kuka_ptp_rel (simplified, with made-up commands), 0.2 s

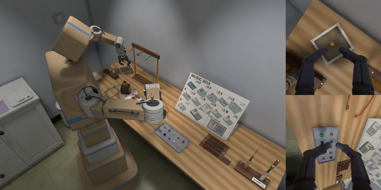R joints 97 44 -108 115 -70 -19 143, 420 -287 115, 32 0 -95, 91 27 30, 12, tips 0 -15 146, 0 14 146. L joints 96 44 -124 78 -60 -15 -89, 481 488 67, 24 33 -91, 82 -57 0, 30, tips 0 23 146, 0 -23 147. Torso joints 528. Base. Camera -10 -941 1069, 30 66 -69, 89 -45 -4

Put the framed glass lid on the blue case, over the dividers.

R: PTP_REL {A1 -0.29, A2 1.59, A3 -0.02, A4 0.19, A5 0.80, A6 -0.36, A7 -1.93}
R: GRIP(12.2)
L: PTP_REL {A1 0.05, A2 0.01, A3 0.01, A4 0.05, A5 -0.05, A6 0.00, A7 0.02}
L: GRIP(29.5)
